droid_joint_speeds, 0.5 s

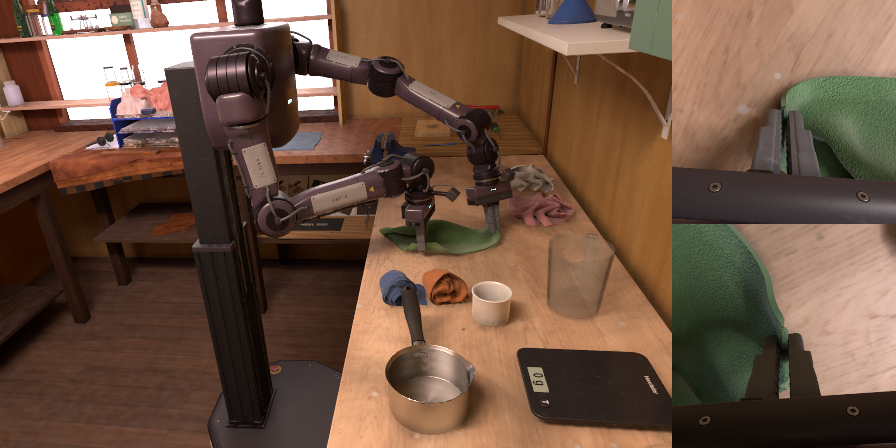R joints 5 0 -23 97 -5 -98 46, 458 -78 916, 7 -2 -100, -31 -95 0, 7. L joints 77 0 -115 35 -47 17 70, 652 19 914, 15 -27 -95, -90 -43 -2, 4. Torso joints 874. Base. Camera 408 -1233 1514, -13 90 -42, 99 11 -7

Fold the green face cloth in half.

[0.00, 0.25, -0.17, 0.37, -0.09, 0.07, -0.01, 0.93, 0.22, 0.33, 0.15, 0.71, -0.09, -0.56, 0.24, 0.98, 0.000, 0.000, 0.000, 0.000]
